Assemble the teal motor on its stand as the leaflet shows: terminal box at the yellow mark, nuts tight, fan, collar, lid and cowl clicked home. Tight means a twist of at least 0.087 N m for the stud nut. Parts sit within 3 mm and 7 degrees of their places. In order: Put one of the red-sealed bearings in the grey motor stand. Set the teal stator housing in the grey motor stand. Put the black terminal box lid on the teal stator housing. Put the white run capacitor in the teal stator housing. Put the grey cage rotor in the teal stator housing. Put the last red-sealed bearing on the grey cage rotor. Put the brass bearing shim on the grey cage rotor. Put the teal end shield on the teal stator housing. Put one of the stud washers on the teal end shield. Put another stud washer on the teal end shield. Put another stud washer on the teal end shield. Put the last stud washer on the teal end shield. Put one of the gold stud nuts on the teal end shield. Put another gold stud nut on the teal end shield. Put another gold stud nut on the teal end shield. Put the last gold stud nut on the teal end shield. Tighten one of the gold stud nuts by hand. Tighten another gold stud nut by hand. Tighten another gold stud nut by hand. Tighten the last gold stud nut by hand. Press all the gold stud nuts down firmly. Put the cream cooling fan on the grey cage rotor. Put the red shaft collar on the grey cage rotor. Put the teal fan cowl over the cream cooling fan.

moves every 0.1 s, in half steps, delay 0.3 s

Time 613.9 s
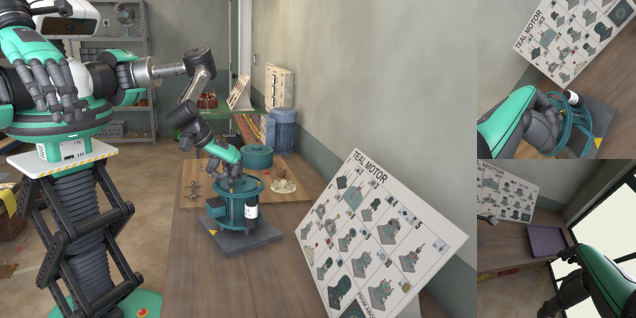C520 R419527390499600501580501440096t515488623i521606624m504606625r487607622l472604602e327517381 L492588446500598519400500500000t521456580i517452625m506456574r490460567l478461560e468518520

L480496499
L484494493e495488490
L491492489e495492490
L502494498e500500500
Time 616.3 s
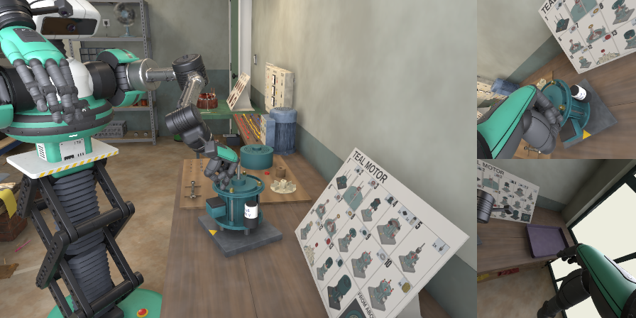C520 R419527389499600500580501440096t515488623i521606624m504606625r487607622l472604602e327517381 L488587442490598516415500448000t521456580i517453624m506456574r490460567l478461560e462522504

L526506472e480506467
L535508486
L533506510
L512504531
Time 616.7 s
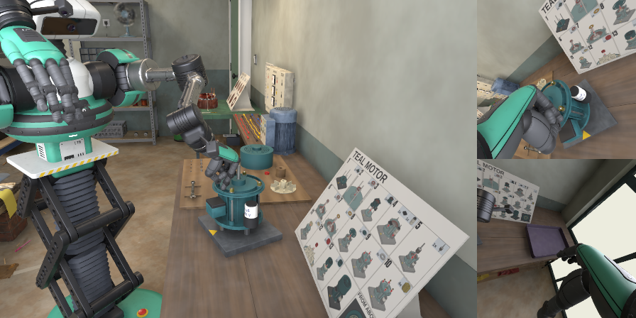C520 R419527390499600500580501440096t515488623i521606624m504606625r487607622l472604602e327517381 L489587441490598516415500448000t521456580i517453624m506456574r490460567l478461560e461523503

L487502539
L484500531
Li499497501
hold
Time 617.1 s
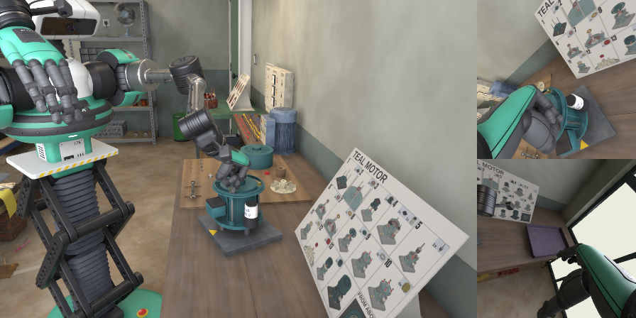C520 R419527389499600501580501440096t515488623i521606624m504606625r487607622l472604602e327517381 L495589441490598516415500448000t521456580i518453624m506456574r490460567l478461560e461523503

Li499495502
L480500523i498495501
L477500520
L477500520i497495501
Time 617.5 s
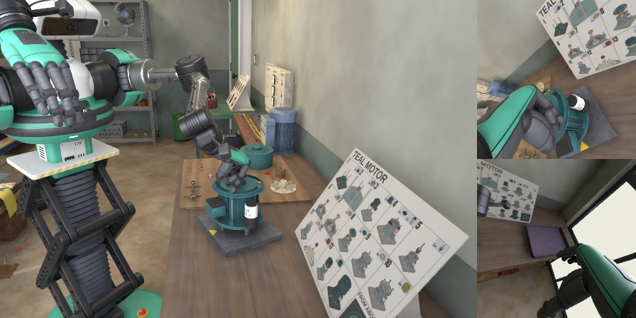C520 R420528388499600501580502440096t515488623i521606624m504606625r487607622l472604602e327517381 L495589442491599515414500448000t521456580i518455624m506456574r490460567l478461560e463522505

L475498520
L475498520i497495501
L473498520i497495501
L473498520i497495501
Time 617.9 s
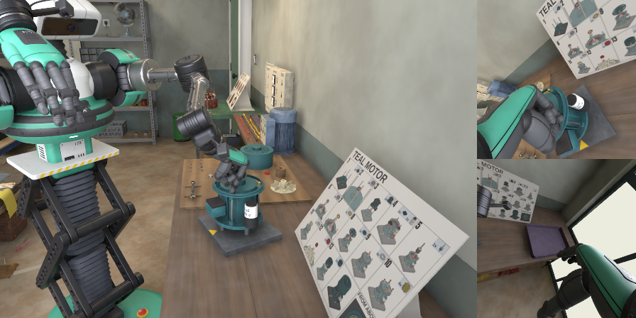C520 R420528388499600501580502440096t515488623i521606624m504606625r487607622l472604602e327517381 L494589441491599514414500448000t521456580i518453624m506456574r490460567l478461560e463522505

L491492509498500500500i497496501
hold
L493494512i497498500
L491496511504498500500i498500500
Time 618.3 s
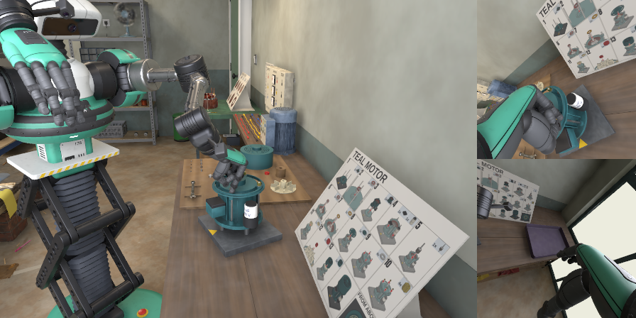C520 R420528388499600501580502440096t515488623i521606624m504606625r487607622l472604602e327517381 L494588441492599514414500449000t521456580i518450625m506456574r490460567l478461560e462522505

hold
L491496511
L493498510i498500500
L493498508
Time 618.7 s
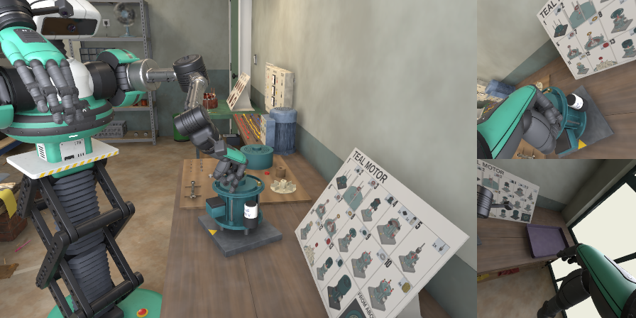C520 R420528389499600501580501440096t515488623i521606624m504606625r487607622l472604602e327517381 L494588441493599513414500449000t521456580i517451625m506456574r490460567l478461560e462523505

L494498506i498501500
L496498504
L498498502
Li498500500
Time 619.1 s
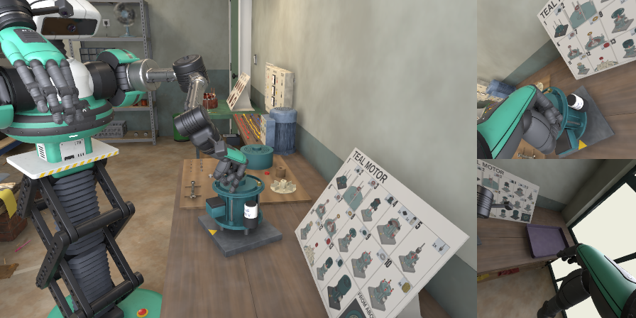C520 R419527389499600501580501440096t515488623i521606624m504606625r487607622l472604602e327517381 L494588441493599513414500449000t521456580i517450625m506456574r490460567l478461560e462523504

hold
L498500502
L498496502i499502499
L498488502
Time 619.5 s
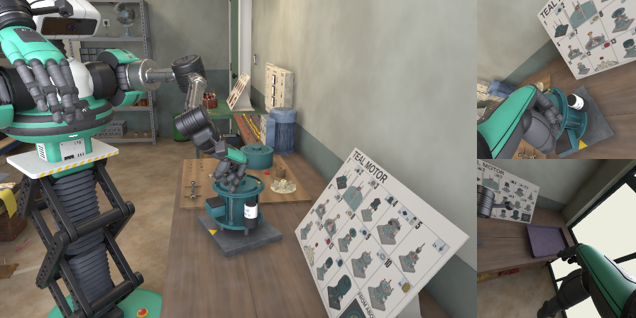C520 R419527390499600501580501440096t515488623i521606624m504606625r487607622l472604602e327517381 L494588441492599514414500448000t521456580i517451625m506456574r490460567l478461560e462523504

L498482502i499503499
L500480502i499500500
L500484500i500500501
hold
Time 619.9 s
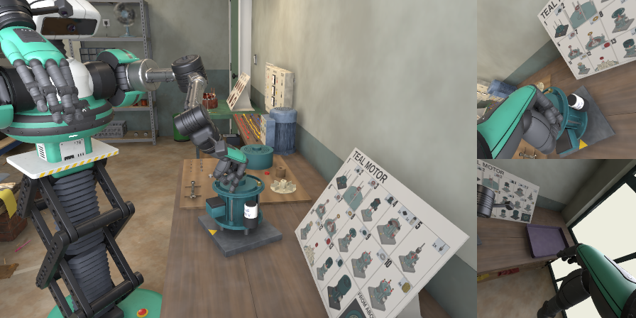C520 R419527389499600501580501440096t515488623i521606624m504606625r487607622l472604602e327517381 L494587441492599514414500448000t521456580i517452624m506456574r490460567l478461560e462523504

hold
hold
L478502507502500502500
L459504511506498504500
